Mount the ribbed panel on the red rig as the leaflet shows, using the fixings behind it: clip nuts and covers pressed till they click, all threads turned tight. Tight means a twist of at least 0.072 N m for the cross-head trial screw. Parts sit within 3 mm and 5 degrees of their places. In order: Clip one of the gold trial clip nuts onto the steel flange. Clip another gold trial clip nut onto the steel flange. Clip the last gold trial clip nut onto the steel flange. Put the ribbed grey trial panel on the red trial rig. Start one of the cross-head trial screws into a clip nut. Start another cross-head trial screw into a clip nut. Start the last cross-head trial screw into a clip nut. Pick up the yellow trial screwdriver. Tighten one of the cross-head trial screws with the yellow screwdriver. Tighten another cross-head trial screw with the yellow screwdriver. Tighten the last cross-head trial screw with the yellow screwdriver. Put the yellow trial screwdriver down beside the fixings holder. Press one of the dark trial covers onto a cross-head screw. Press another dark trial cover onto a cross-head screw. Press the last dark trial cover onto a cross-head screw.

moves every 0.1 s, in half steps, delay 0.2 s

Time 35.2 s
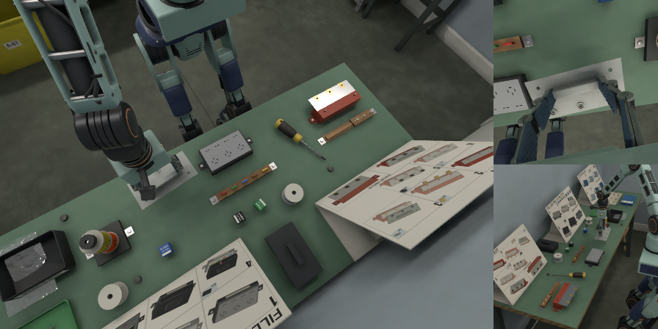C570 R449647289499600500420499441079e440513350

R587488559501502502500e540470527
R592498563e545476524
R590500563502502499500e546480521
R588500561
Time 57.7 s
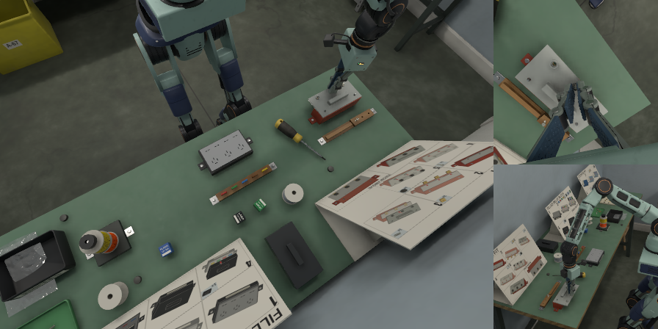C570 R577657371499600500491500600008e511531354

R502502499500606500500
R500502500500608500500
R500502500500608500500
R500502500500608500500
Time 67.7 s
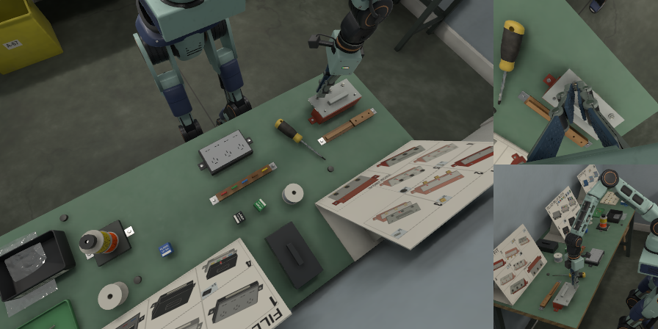C570 R565653364499600500500500600008e502522355

R500518500
R500518500
hold
hold
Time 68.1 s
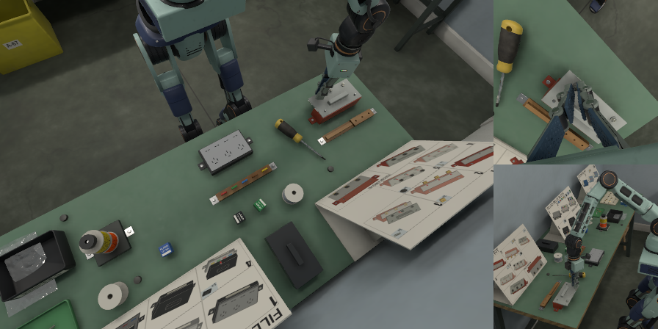C570 R564656364499600500500500600008e503523354

R500500500
hold
R500502500
R500506500
R498510501500508500500
R498506501500546500500
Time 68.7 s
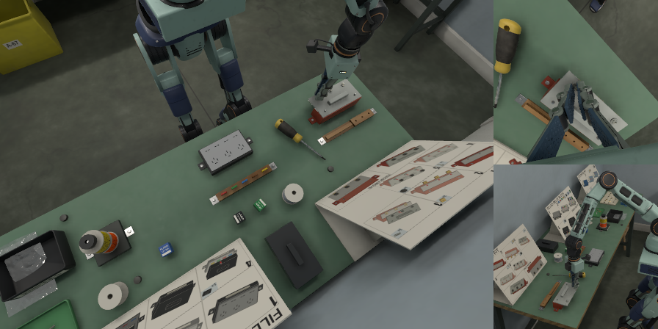C570 R564657364499600500500500600008e504524354

R500504500500586500500
R500504500500604500500
R500504500500608500500
R500504500500610500500
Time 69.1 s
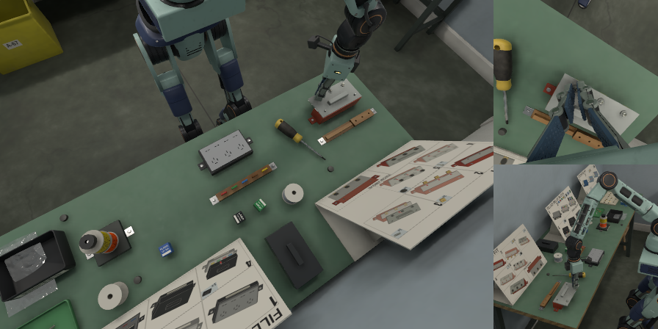C570 R564658364500600500533500594008e506523357

R501504502500608500500
R501504502498608501500
R501504502498608501500
R500504500500608500500
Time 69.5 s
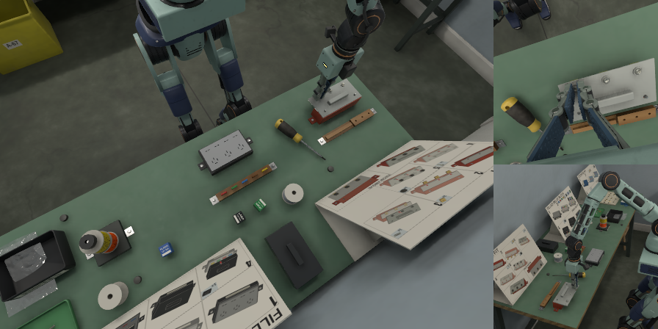C570 R564658364500600500592500540008e510519364

R500504500500608500500
R500504500500610500500
R500504500500610500500
R500504500500608500500
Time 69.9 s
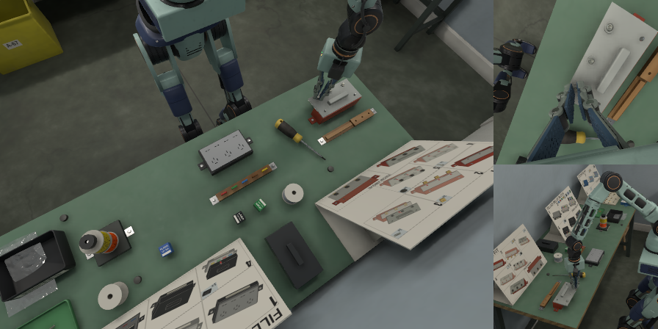C570 R564658364500600500596500471008e514516372

R500504500500610500500
R500504500501610502500
R500504500501608502500e522500543
R500502500500610500500
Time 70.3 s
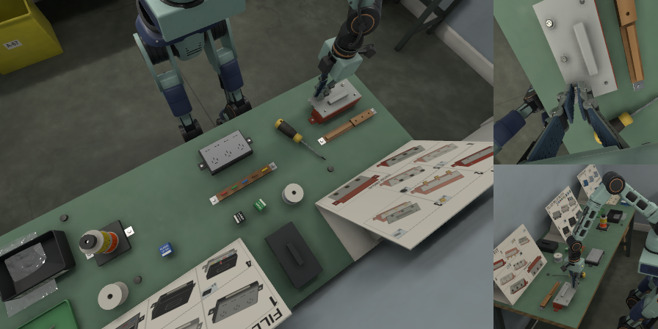C570 R564658364500600500543500410008e517515380

R500502500498610501500
R500502500500610500500
R500502500500608500500
R500502500500610500500
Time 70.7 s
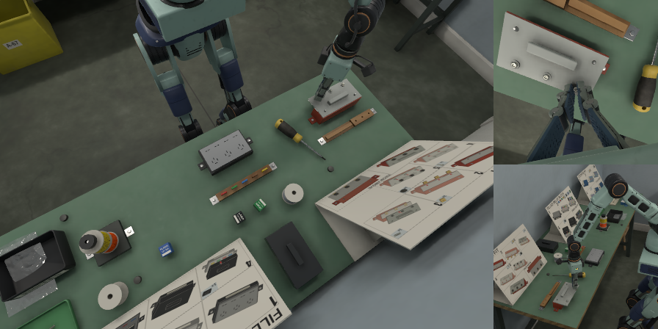C570 R564658364500600500454500411008e521515389

R500502500500608500500
R500502500500608500500
R500502500501606502500
R500502500501606502500
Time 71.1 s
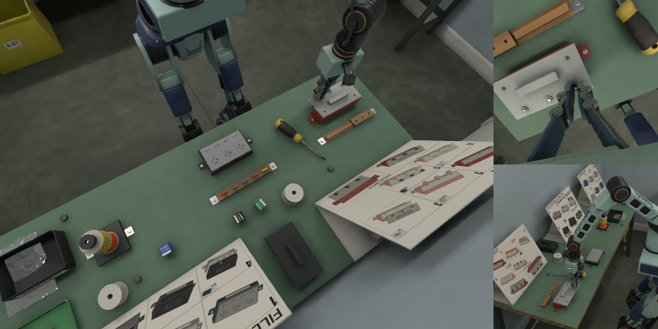C570 R564658364500600500403500474008e525516396

R500502500498606501500
R500502500498606501500
R500502500500606500500
R500502500500608500500
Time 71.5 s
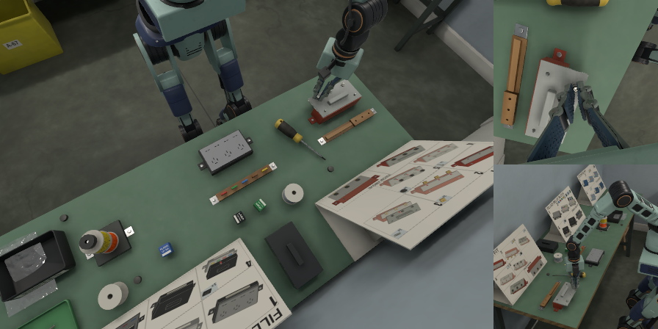C570 R564658364500600500415500552008e528518404

R500502500498608501500e519524546
R500502500500606503500
R500502500500610500500
R498502501500610500500
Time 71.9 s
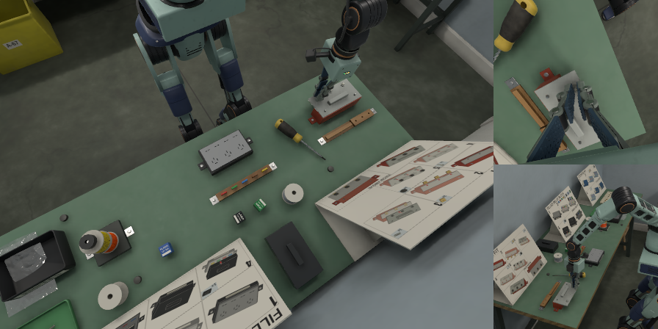C570 R564658364500600500479500598008e532522413

R500502500500600500510
R500502500501562502508
Re505512514
hold
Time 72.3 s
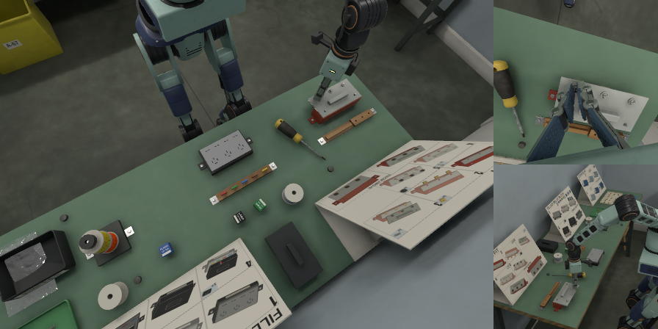C570 R564658364500600500556500583009e535527420

R498502501
hold
hold
hold
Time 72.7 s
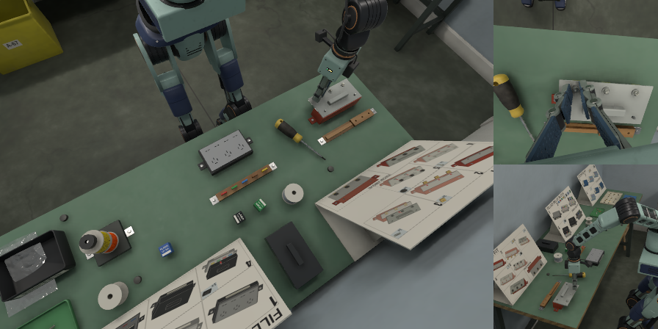C570 R564658364500600501564500577016e535528422

R496478495498482501500
R490458490498462501500
R482456483500444500500
R476466475500430500540
R477478472500416500500
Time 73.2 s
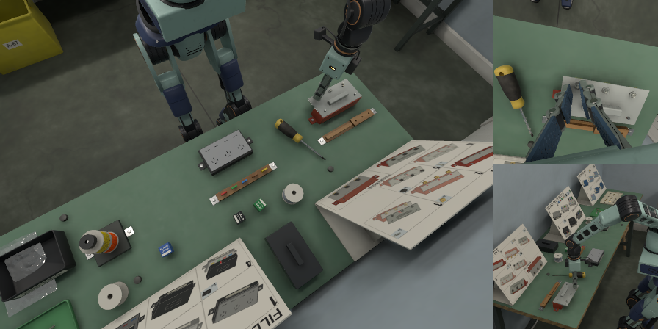C570 R563654363499600500552501585016e533525421

R478488477500410500500
R478496477500410500500
R474498472500408500500
R473500470500408500500
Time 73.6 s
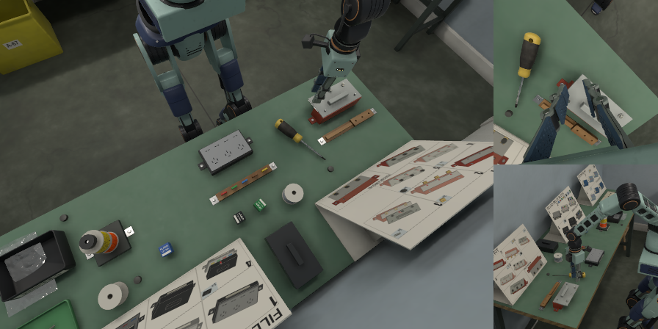C570 R558648358500600500494500600036e527517413

R474500472500408500500
R472498473500408500500
R471498472500408500500
R471500472500408500500
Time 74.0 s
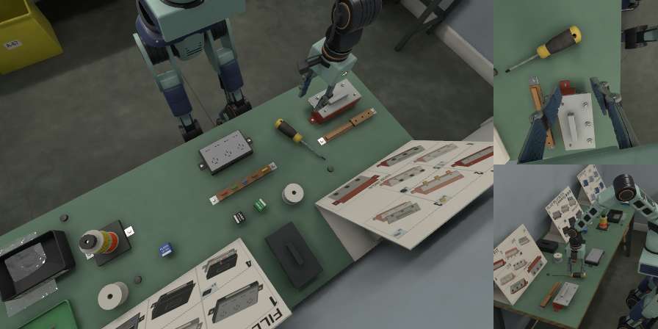C570 R552648352500600500431500572056e522512401

R474502472500408500500
R474502472500410500500
R474504472498410501500e478496461
R476512475498412501500e484502462
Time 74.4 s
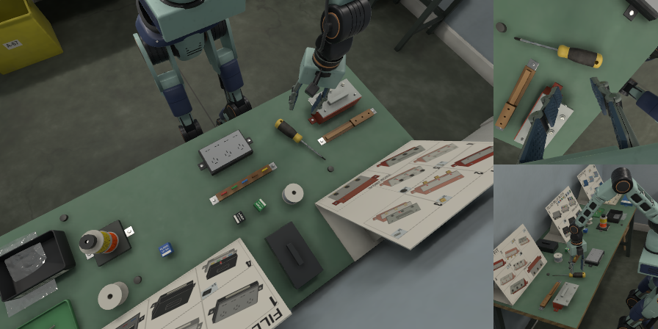C570 R546648346500600500400500509056e515509390

R478522477500416500500
R476536475500422500500
R478544477500432500500
R488530487500460500500
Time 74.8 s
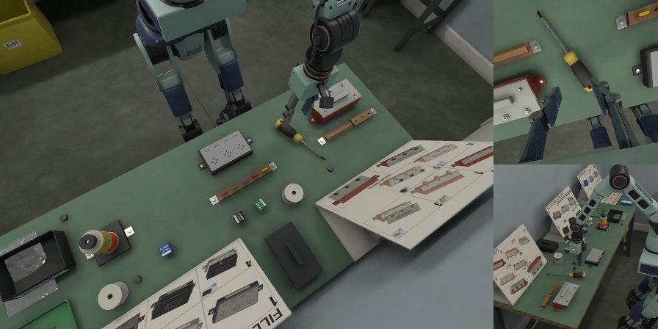C570 R541651340500600500416500445056e511509381

hold
hold
hold
hold
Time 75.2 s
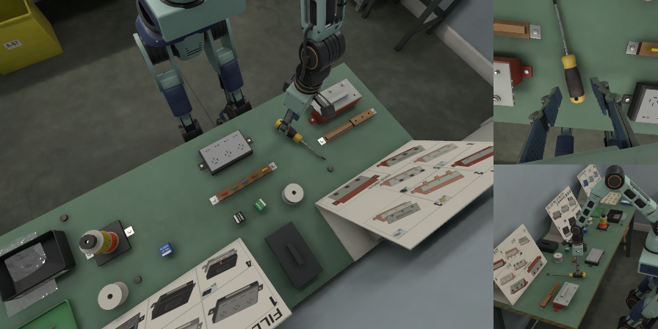C570 R538657337500600500438500421056e509512373

R500518500500502500500
R503538500500504500500
R504546502500504500500
R504544502500504500500
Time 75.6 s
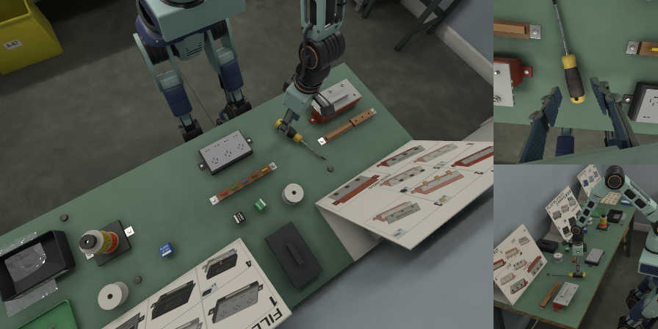C570 R538658337500600500438500422056e510513373

R501536502500504500500
R500528500500502500468
R500514500
hold
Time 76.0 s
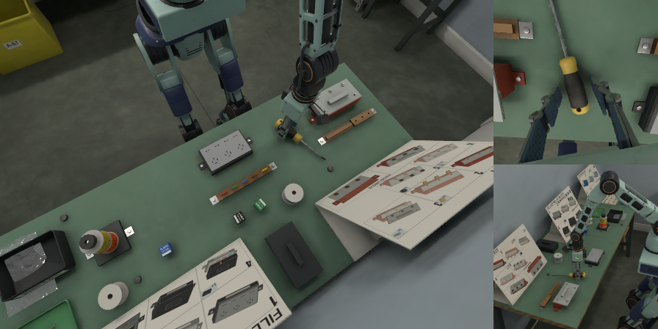C570 R538667337500600500436500423056e514519369

R500504500
hold
hold
R500498500
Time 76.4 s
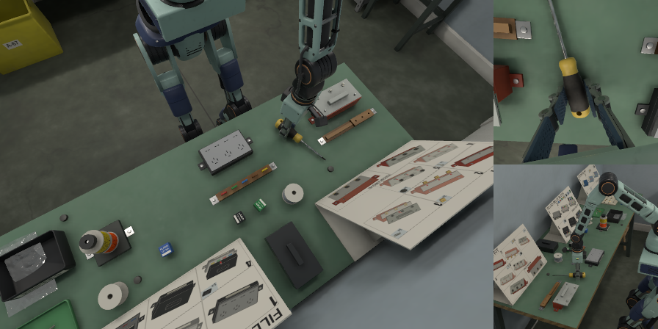C570 R538669337500600500435500424032e515520368

R500472500500496500500
R502440503500490500500
R503412508500484500500
R506396511500476500500
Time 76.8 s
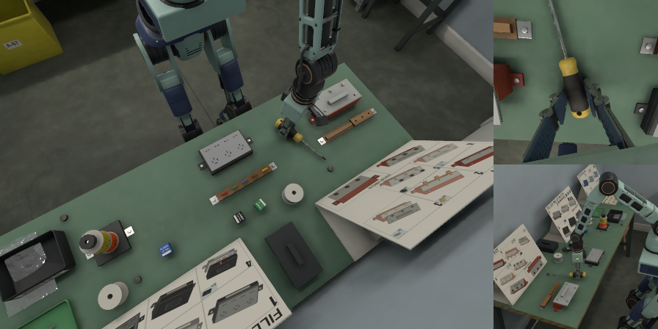C570 R538667337500600500436500423032e514519369

R508390514500472500500
R512394519501468502500
R517424530501452502500
R526452538501434502500
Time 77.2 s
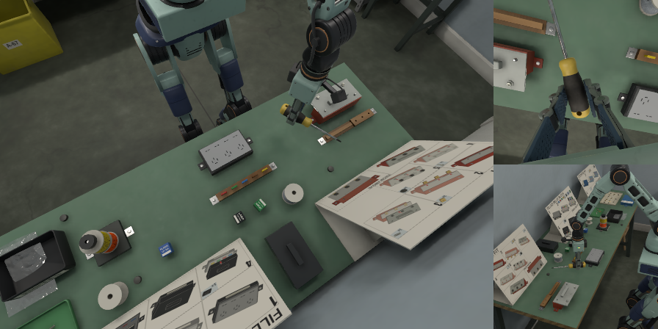C570 R540645339500600499450500413032e504505379

R532474549500416500500
R538490557500404500500
R541498564500402500500e507498512
R544500569500400500500
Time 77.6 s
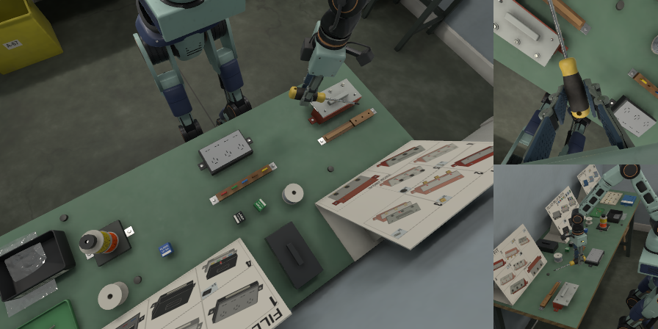C570 R545633348500600500497500400032e497499384

R540500567500402500500
R538500561502404499500
R537500560502402499500
R538500561502400499500
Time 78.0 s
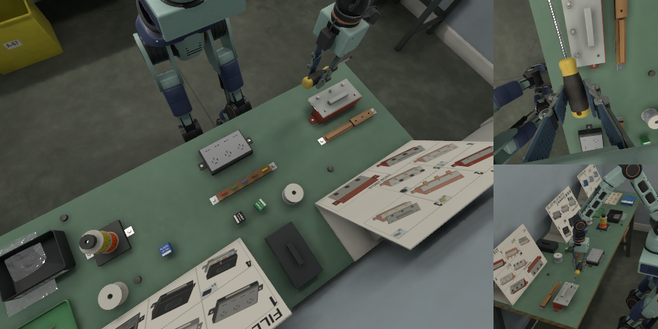C570 R554633362499600499567500426032e499499386

R538498561502406499500
R535498554502418499500
R521500532502450499500
hold
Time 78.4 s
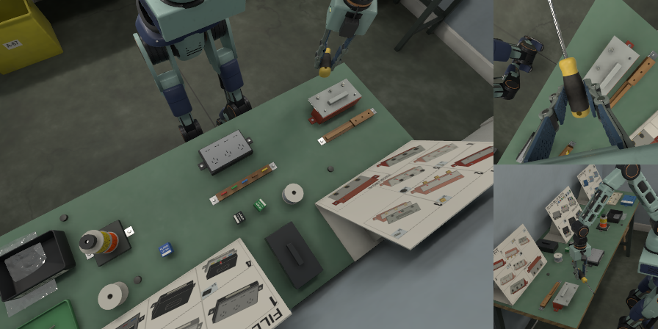C570 R563633375499600500600501490032e502501385

hold
hold
R502500503473500498500
R504498505448500494500
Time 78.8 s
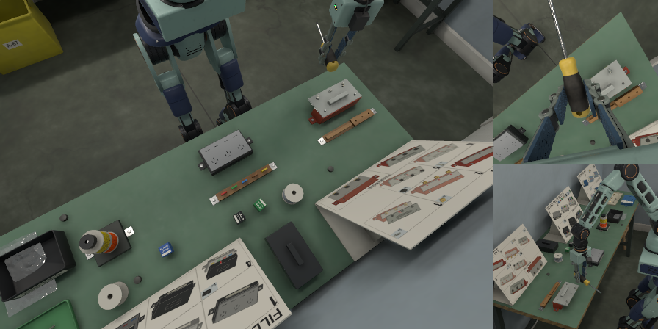C570 R565633379500600500599500512032e503502384

R506492511437500492500
R506490505438500491500
R507492502437500492500
R508494507436500491500e549536598
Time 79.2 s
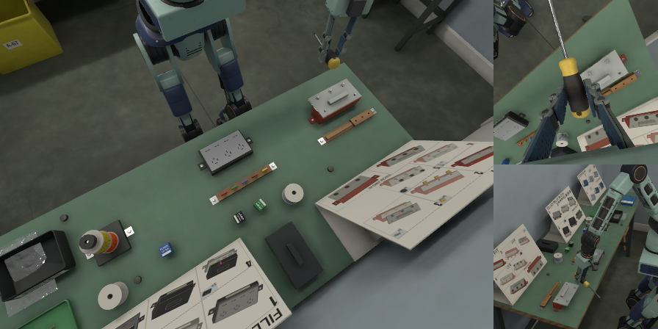C570 R566633380503596471599501513032e506499401

R508492507436500491500
R508490504434500489500
R508492507436500491500
R508494507436500491500
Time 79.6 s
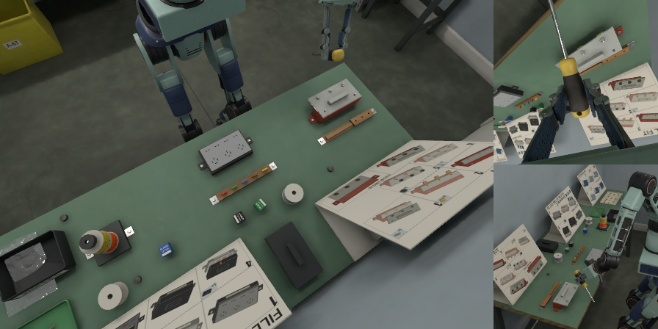C570 R567631381508571430599501512032e516506423

R505494506436500491500
R504496505436498491500
R505508506452498493500
R505522506475498496500
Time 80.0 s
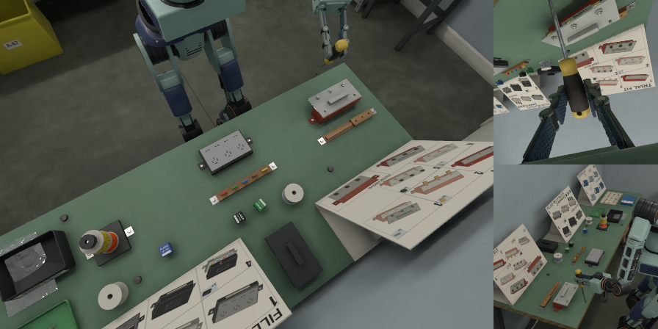C570 R569630382511530405599500512032e529527444

R501526502
R498526501
R498518501508500501500
R500508500520500503500
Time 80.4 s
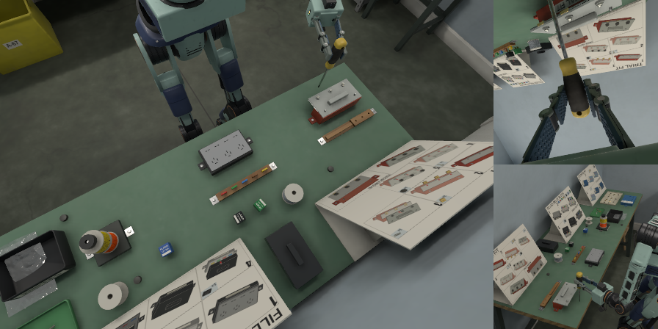C570 R570633383513506401599500513032e534545453

R500504500531500504500
R498504501536500505500
R500504503539500508500
R500504503542500509500
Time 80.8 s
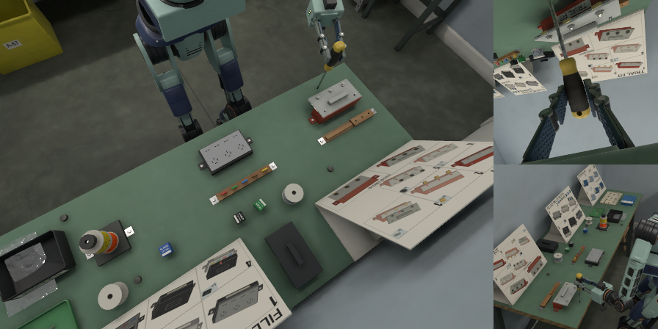C570 R570635383513517402599499513032e533539449

R498504501543500508500
R498504501542500509500
R498504501542500509490
R497504500540500507500
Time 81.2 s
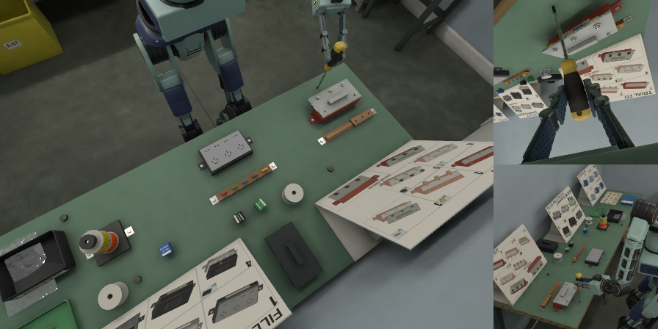C570 R570634383512544411599499513032e528522438

R498504501543500508500
R500506503543500508500
R500506503542500506500
R498506504542498506500
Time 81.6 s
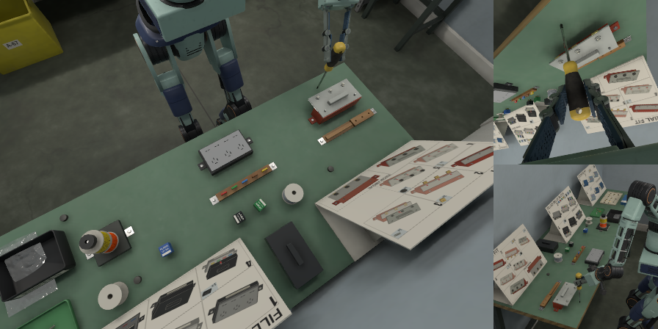C570 R570634382509569428599500512031e520510424

R500506503545498506500
R500508500544500505500
R501508502544500505500
R500508503544498505500
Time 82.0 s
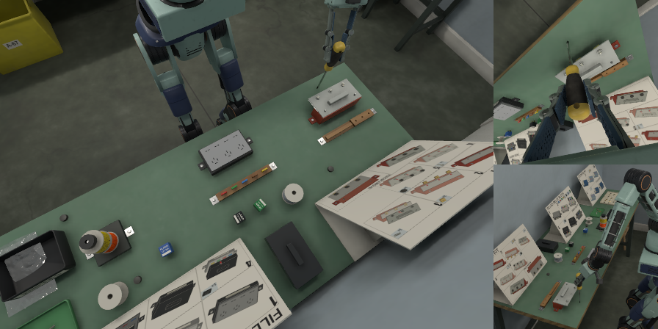C570 R570634382505587452599501512031e513503410

R500508500542498503500
R500508500540500503500
R501506502535500504500
R501506502531500504500
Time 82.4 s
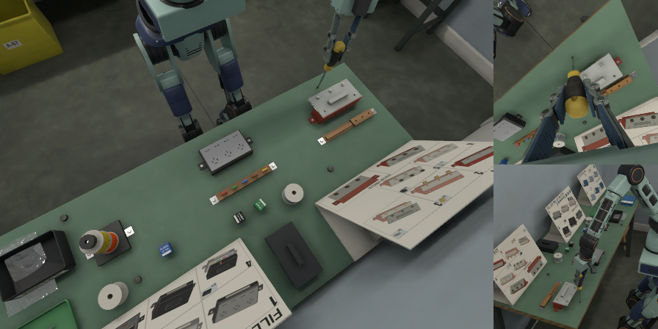C570 R570634382502598479599501513031e508501395

R501506502521500502500
R500506503
hold
hold
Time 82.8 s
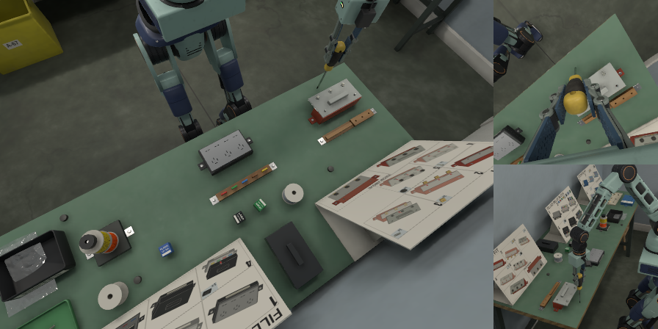C570 R570634381499600498599501512030e506504384

R501478502503480500504
R501450502503458500500
R503430498502436499500
R508432494502420499500
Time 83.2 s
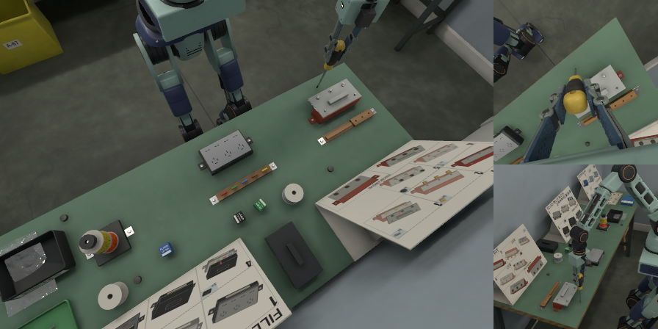C570 R570632382499600500598501518030e504503383

R532456479500414500500
R554482465500412500500
R561502462500422500500e537542460
R556506465500436500500
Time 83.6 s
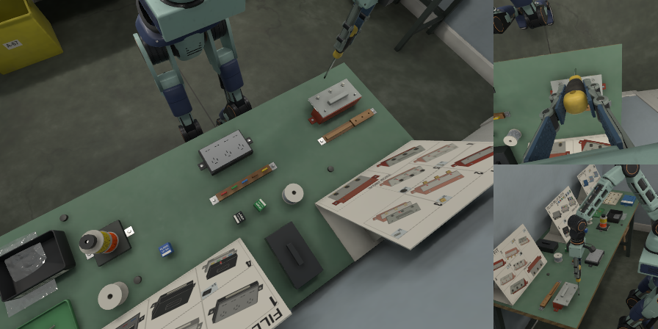C570 R573619380500600500573500568030e499502379

R533504480499464498500
R511502492499488498500
R500498500
R498498501499500498500
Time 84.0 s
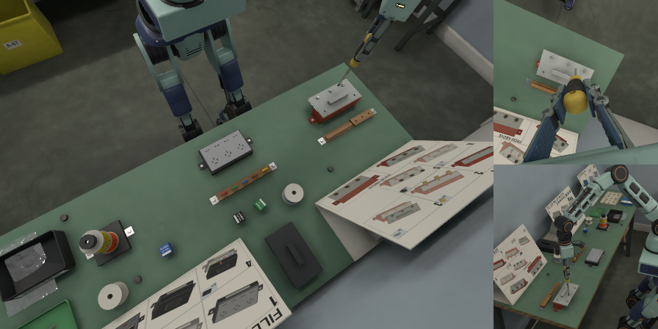C570 R583619373499600501536500593030e506510372

hold
hold
R513502510
R523504520500498500500
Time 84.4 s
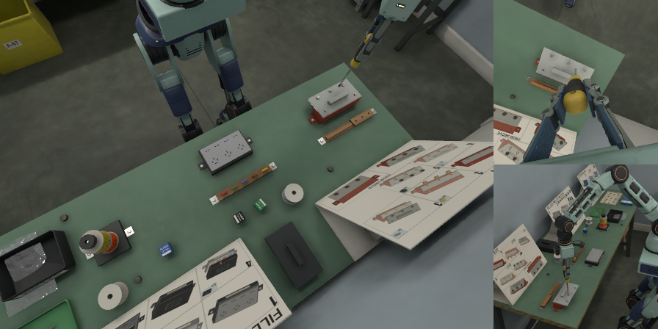C570 R584619373500600500534500594030e505510372

R525506524
R522508519500498500500
R514510512
R505512504500508500500
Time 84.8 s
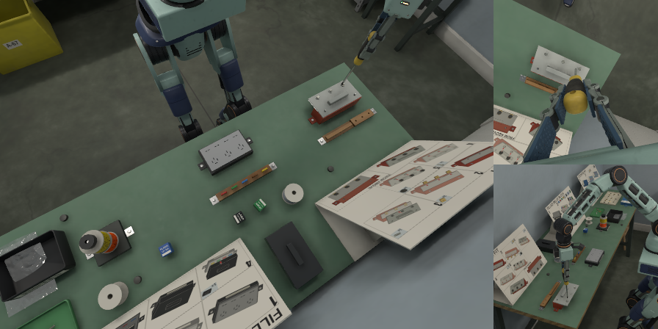C570 R587620376499600500533500594030e509512373

R499508498500546500500
R498506497502586499500
R496506498499606498500
R497506500500610500500
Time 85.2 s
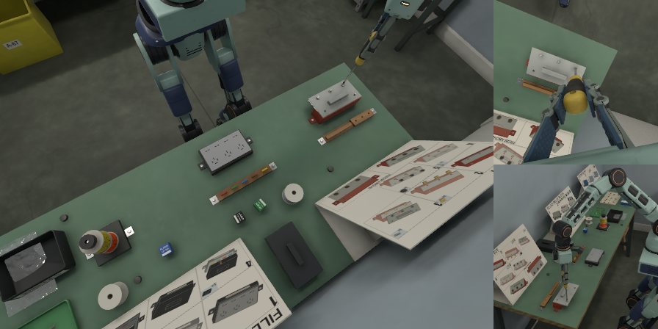C570 R589622377499600500546500589030e511513374

R497506500500610500500
R496506501500610500500
R497506502500612500500
R497506502500610500500
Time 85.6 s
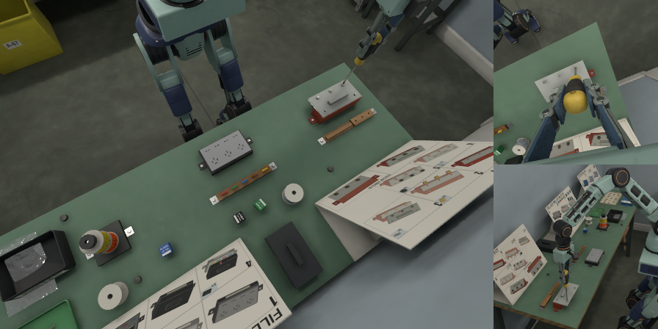C570 R588622377500600500596500528030e511510380

R497506502500610500500
R497506502499612498500
R498506504499612498500
R498506504500608500500
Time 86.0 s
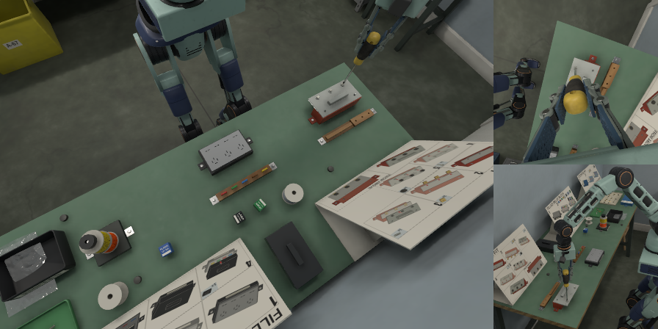C570 R587622377499600500590501457030e512507387

R500506503500608500500
R501506504500612500500
R501506504500610500500
R501506504500610500500
